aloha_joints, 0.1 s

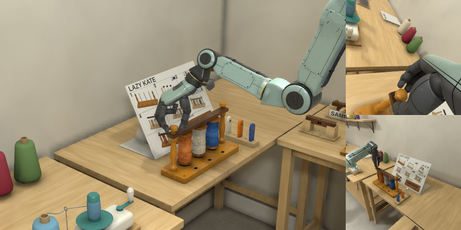R joints -17 12 92 24 -77 -42, 570 249 198, 0 -1 -100, 51 86 0, 33, tips 20 30 149, 31 82 150, 8 83 150, -13 48 79. Torso joints 832. Base. Camera -879 1332 1013, 74 -55 -39, -59 -80 1
[-0.295, 0.217, 1.611, 0.423, -1.343, -0.730, 0.29, 0.020, 0.030, 0.149, 0.031, 0.082, 0.150, 0.008, 0.083, 0.150, -0.013, 0.048, 0.079, 0.832, 0.000, 0.000, 0.000]

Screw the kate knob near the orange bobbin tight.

[-0.255, 0.301, 1.491, 0.560, -1.472, -1.041, 0.29, 0.020, 0.030, 0.149, 0.031, 0.082, 0.150, 0.008, 0.083, 0.150, -0.013, 0.048, 0.079, 0.832, 0.000, 0.000, 0.000]
